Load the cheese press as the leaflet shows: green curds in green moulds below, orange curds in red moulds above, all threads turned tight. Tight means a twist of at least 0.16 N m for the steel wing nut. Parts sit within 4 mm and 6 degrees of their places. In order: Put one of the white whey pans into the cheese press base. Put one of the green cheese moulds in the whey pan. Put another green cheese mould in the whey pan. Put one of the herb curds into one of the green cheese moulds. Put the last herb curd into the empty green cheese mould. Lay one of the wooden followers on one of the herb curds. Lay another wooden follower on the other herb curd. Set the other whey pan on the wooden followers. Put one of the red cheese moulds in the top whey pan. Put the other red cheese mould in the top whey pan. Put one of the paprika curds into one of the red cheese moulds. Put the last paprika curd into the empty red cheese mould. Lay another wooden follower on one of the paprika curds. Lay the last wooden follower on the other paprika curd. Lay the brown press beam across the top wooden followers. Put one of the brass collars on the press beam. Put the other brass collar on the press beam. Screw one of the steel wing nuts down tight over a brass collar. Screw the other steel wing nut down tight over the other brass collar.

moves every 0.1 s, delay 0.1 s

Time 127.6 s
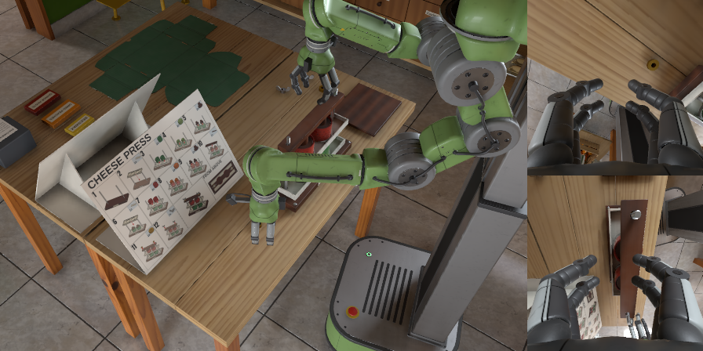C550 R534735530500600499582500442046t519469646i518531646m482531646r482469646e608696528 L501772435500600500509500600035t518526647i518475647m482475646r482525646e578705435

R507525558t500510498i500487497m500487497r500513497
R508529556t500501500i500498500m500498500r500502500
R510530555t500505500i500492499m500492499r500508499
R512531554t500497502i500505502m500505502r500495502
R514531554t500500501i500502501m500502501r500497501
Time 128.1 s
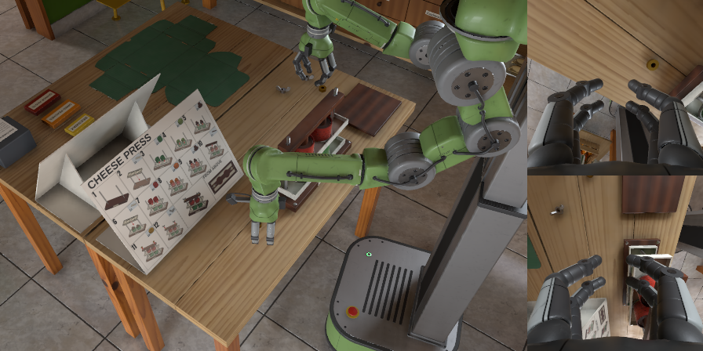C550 R538749560500600499582499442032t519474646i518523645m482523645r482477645e607704534 L501772435500600500509500600035t518526647i518475647m482475646r482525646e578705435

R515531554
R515531553r500499500
R515534551t500501500
R515537547r500501500
R513539538
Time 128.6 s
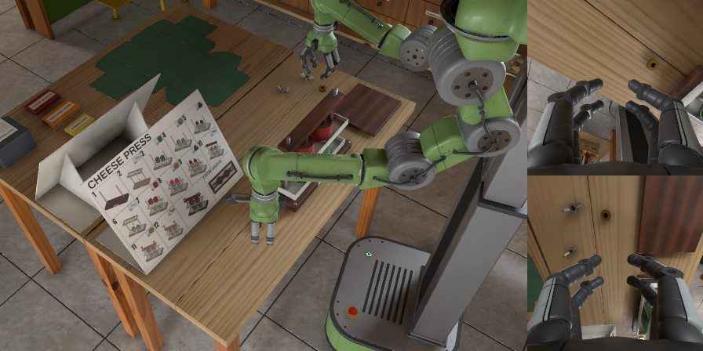C550 R545766588500600499581499442035t519474647i518525646m482526646r482474646e605711542 L501772435500600500509500600035t518526647i518475647m482475646r482525646e578705435

R510539528
R505530516
R502519506
R501509501
R501504499501500500500
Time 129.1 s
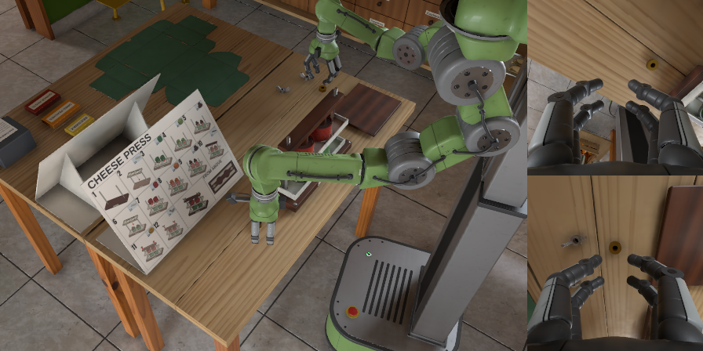C550 R548782599500600499582500442035t519474647i518525646m482526646r482475646e604714546 L501772435500600500509500600035t518526647i518475647m482475646r482525646e578705435

hold
hold
hold
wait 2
R501499498
hold
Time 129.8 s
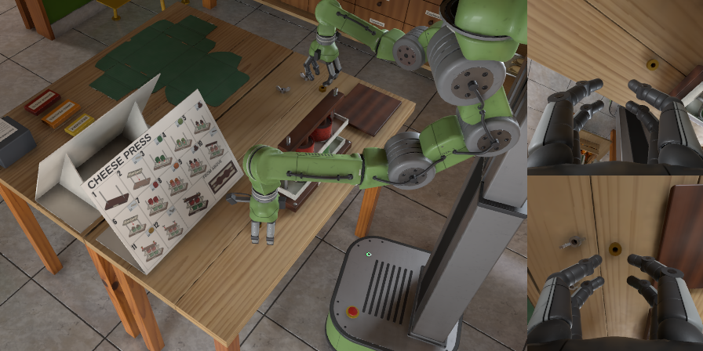C550 R548782599500600500581500442035t519474647i518525646m482526646r482475646e604714545 L501772435500600500509500600035t518526647i518475647m482475646r482525646e578705435

hold
hold
R500506500
R501514499
R501523499
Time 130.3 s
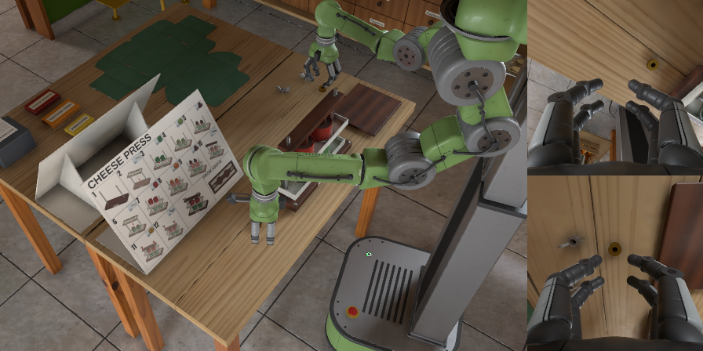C550 R548786599500600500581500442035t519474647i518525646m482526646r482475646e604714545 L501772435500600500509500600035t518526647i518475647m482475646r482525646e578705435

R500526499
R500523499
R501516499t500503500i500498500m500498500r500502500
R501508499t500508500i500493500m500492500r500507500
R501503499t500512500i500489500m500489500r500511500
